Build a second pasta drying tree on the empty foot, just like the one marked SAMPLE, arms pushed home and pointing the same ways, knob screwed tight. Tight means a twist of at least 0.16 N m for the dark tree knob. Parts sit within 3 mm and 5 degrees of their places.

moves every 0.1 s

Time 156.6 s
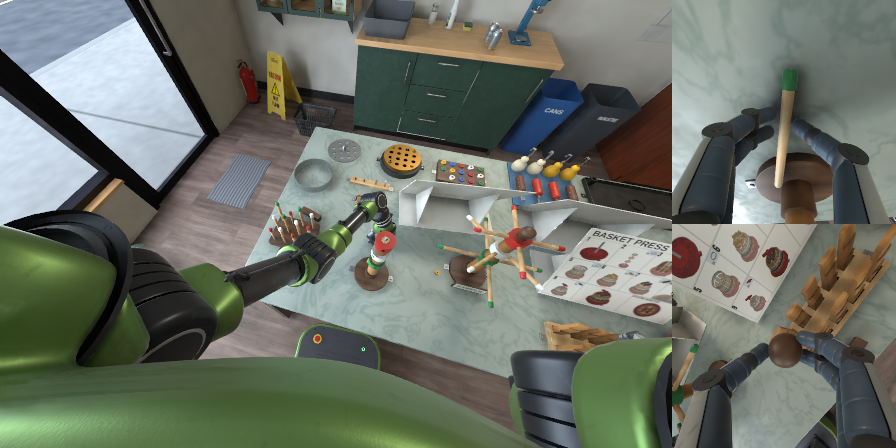C559 R698672253529584546539533414028t500477645i512522646m488522646e604644226 L548721354494599490585500447017t500517645i512485647m488483647e486636305

Lt500495500i500506500m500505500
Lt500495500i500506500m500505500
Lt500501500i500501499m500505500
Lt500499500i500503499m500501500
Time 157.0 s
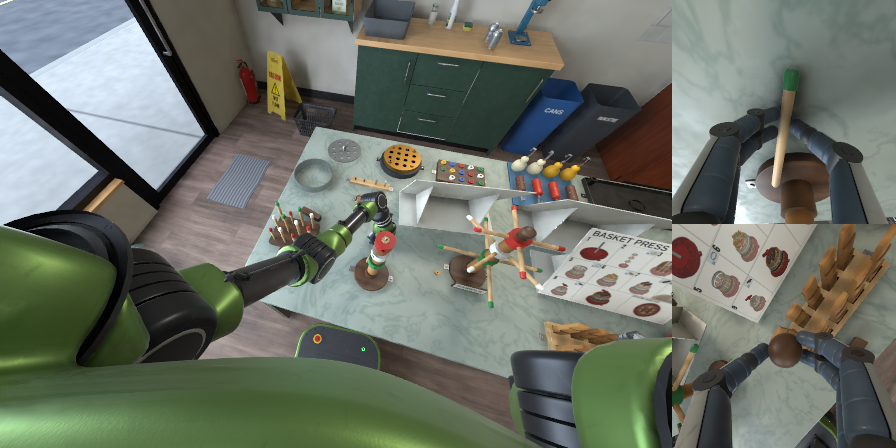C559 R698672253529584546539533414028t500477645i512522646m488522646e604644226 L548721354494599490585500447010t500514646i512488648m488487647e486636305

Lt500495498i500505498m500503499
Lt500490496i500507498m500504498
Lt500489495i500508497m500506497
Lt500490496
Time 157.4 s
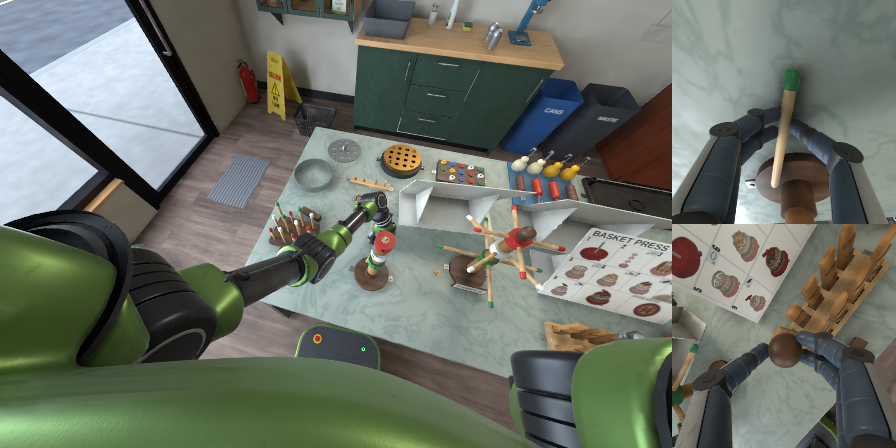C559 R698672253529584546539533414028t500477645i512522646m488522646e604644226 L548721354494599490585500447008t500513645i512489647m488488647e486636305

Li500509497m500507497
hold
hold
L498490499
L498480499501500500500
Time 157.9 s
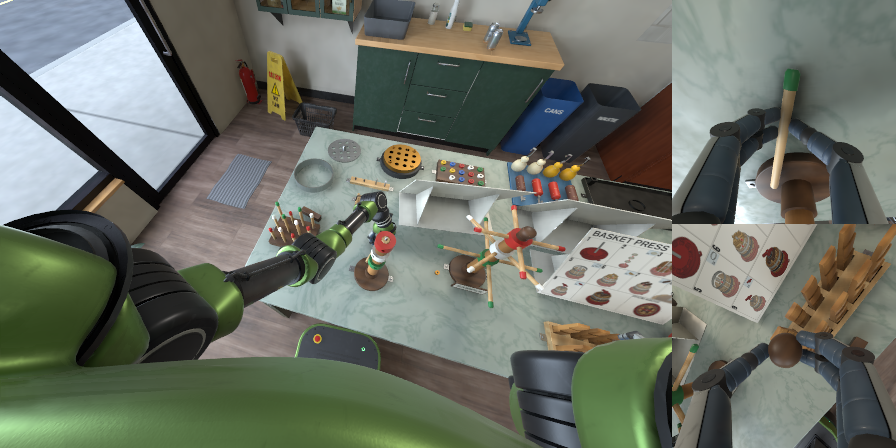C559 R698672253529584546539533414028t500477645i512522646m488522646e604644226 L548720354494599490585500447007t500513645i512489647m488488646e485636305

L499467500501499500500
L499458502502497500500
L502446511504490498500
L504440519507483497500
